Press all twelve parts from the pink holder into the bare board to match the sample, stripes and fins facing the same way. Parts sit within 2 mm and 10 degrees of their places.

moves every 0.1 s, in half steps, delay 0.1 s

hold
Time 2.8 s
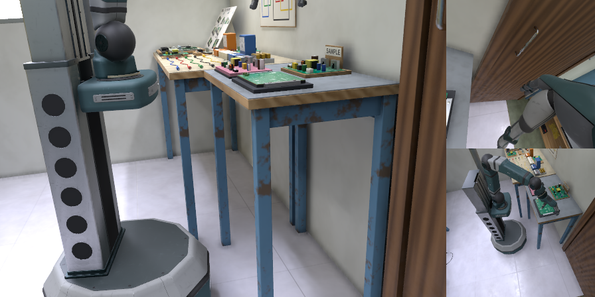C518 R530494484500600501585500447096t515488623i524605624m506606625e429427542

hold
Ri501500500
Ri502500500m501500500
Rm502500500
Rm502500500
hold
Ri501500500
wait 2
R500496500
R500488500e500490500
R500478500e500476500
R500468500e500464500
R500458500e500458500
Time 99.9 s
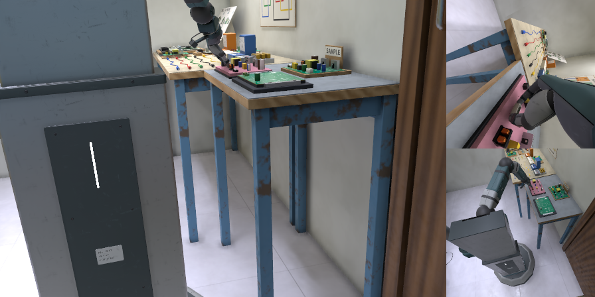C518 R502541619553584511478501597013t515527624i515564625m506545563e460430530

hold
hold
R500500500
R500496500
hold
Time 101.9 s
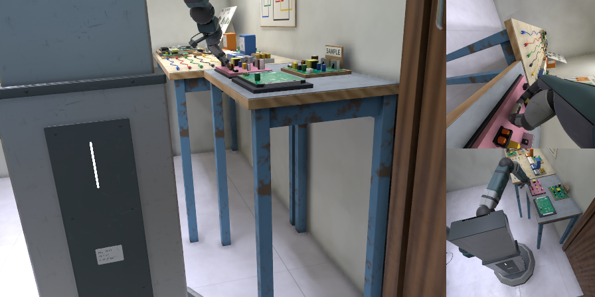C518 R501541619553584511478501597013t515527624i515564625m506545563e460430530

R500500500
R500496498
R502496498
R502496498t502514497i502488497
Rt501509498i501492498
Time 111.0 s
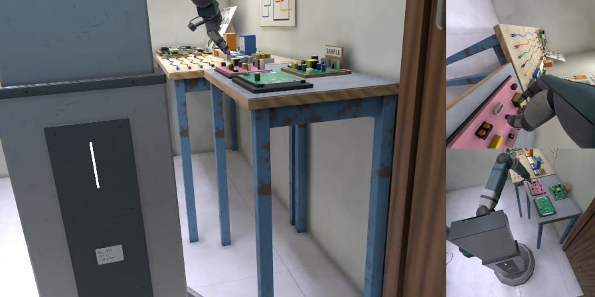C518 R501529619550586508479503598019t515523624i515571625m506543574e459422527

Rt500499501i500501501m500501502
Rt499492501i501510502m499501512
Rt499480501i503521501m498513534
Rt500470499i507529499m497541547
Rt500472498i506523498m499555540
Ri506515497m502551519
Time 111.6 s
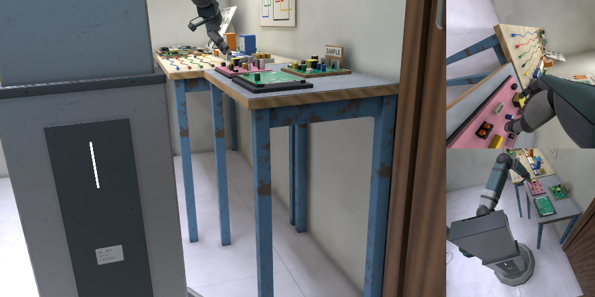C518 R501529619550586507479503598065t515500626i519596627m504564616e459422527

Rm503530503
Rm502513499
hold
R502500490500502502500t500513501i501492500m500489500
R509500469499508504500t500517501i501490500
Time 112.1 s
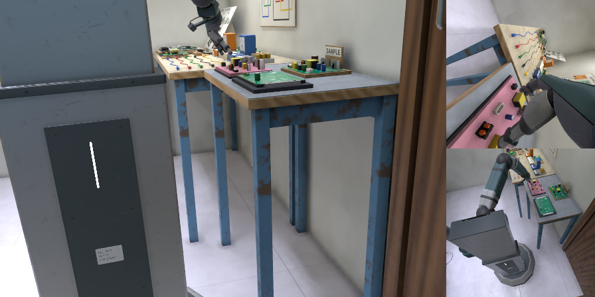C518 R501529619550586507479503598096t515488623i523602625m506606625e459422527

R516498442501514506500i500490500m500488500
R524498417502520511500t500512500i500491499m500488500
R529498402501524513500t500514500i500489500m500488500
R530498394501528513500t500514500i500489500m500488500
R531498392503528513500t500512500i500488500m500488500
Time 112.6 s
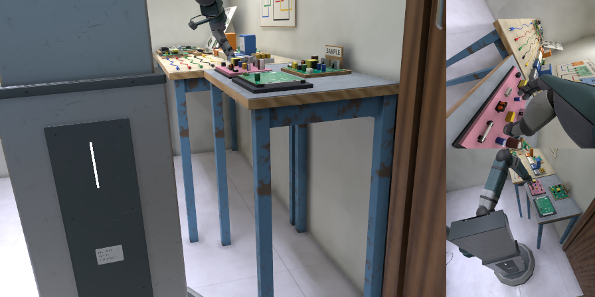C518 R506529600543590501495501600058t515512624i524585625m506585625e462412518

R533498392503530513500t500510500i500488500m500488500
R533500392503530513500t500509500i500488500m500488500
R533500392504530511500t500509500i500488500m500488500
R533498392504530511500t500499500i500498500m500499500
R535498393504532511500t501504499i500496499m500497499
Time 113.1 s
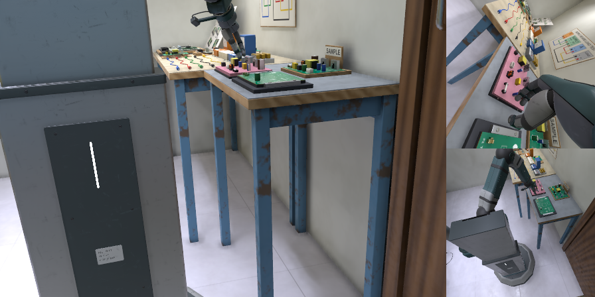C518 R514529569532595494525498597026t515527624i524567626m506567626e466403507

R535498391504534511500t500503500i500496500m500496500
R533500390504536511500t500504500m500495500
R533498390504536511500t500503500m500496500
R534498389506538511500t500504499i500498499m500498499
R534500389506538509500t500501500i500499500m500499500
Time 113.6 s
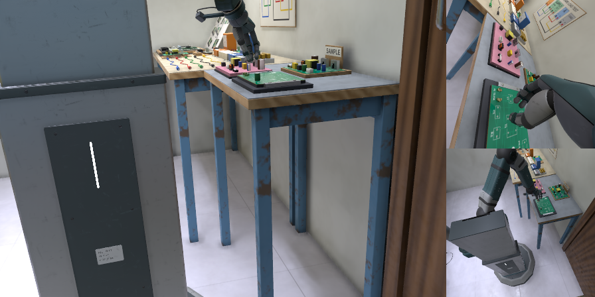C518 R522529542519598491554497584018t515530624i524563625m506563625e471397495

R534500389506538509500t500503499i500497499m500498499
R534500389506540509500t501508498i499495499m500495499
R534498387506540509500t500500501i500501500m500501500
R534498387507542508500m500502501
R534498387509542508500
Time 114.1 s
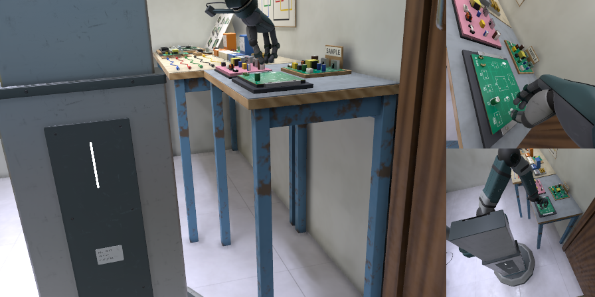C518 R529528514508599493581498559014t515533624i524562625m506562625e476394482

R534500387509544508500
R532500386509544506500t500499500
R529500392507540506500
R525498409505532505500
R519498437504524503500
